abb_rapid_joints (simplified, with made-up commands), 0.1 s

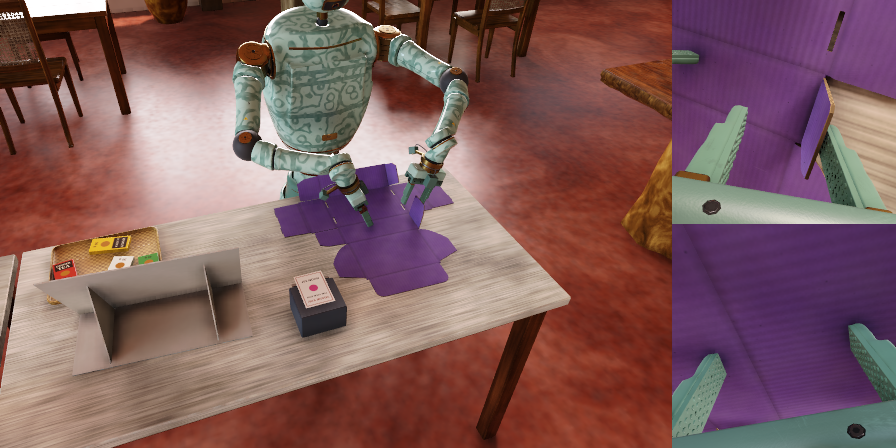R joints 68 23 -77 84 97 -80 -10, 514 -29 18, 1 39 -92, -100 3 0, 95. L joints 92 25 -98 68 126 -78 58, 586 108 80, -3 -31 -95, 5 95 -32, 55. Torso joints 287. Base. Camera 1662 -606 1020, -71 30 -63, 38 92 1
T_ROB_R: MoveAbsJ [68.4,23.3,-76.6,84.0,96.8,-80.1,-10.3], v10, fine, tool0;
T_ROB_R: g_MoveTo 94.9;
T_ROB_L: MoveAbsJ [91.9,25.0,-97.8,68.3,125.5,-78.4,57.9], v10, fine, tool0;
T_ROB_L: g_MoveTo 55.2;
Set_torso [286.7];
Set_base [0.0,0.0,0.0];

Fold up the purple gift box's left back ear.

T_ROB_R: MoveAbsJ [68.1,23.3,-76.7,84.0,95.8,-79.5,-10.4], v20, fine, tool0;
T_ROB_L: MoveAbsJ [91.8,22.3,-97.9,67.4,124.9,-78.0,59.7], v150, fine, tool0;
T_ROB_L: g_MoveTo 47.2;
